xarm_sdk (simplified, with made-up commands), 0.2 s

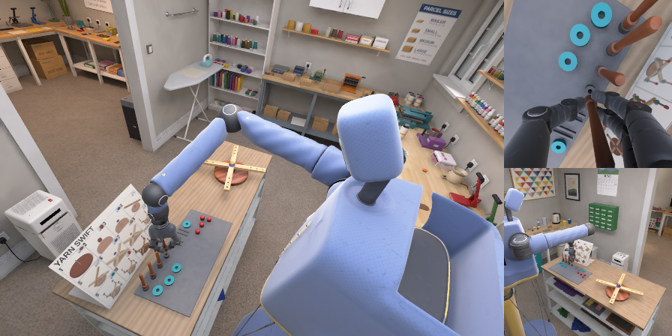R 644 194 84, 0 0 -100, 71 70 0, 7, tips 0 -14 174, 15 15 176, -15 15 177. Base. Camera 89 475 1093, 40 -65 -65, -78 -61 13
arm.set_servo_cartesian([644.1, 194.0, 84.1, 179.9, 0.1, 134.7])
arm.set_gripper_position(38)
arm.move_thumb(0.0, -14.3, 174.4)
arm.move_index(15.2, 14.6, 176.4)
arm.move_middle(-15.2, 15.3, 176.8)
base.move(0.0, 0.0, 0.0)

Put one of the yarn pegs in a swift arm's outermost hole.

arm.set_servo_cartesian([655.3, 158.6, 106.4, 180.1, 0.0, 134.7])
arm.set_gripper_position(0)
arm.move_thumb(0.0, 10.6, 161.4)
arm.move_index(15.2, -4.9, 168.0)
arm.move_middle(-15.2, -6.7, 167.0)
base.move(0.0, 0.1, 0.0)
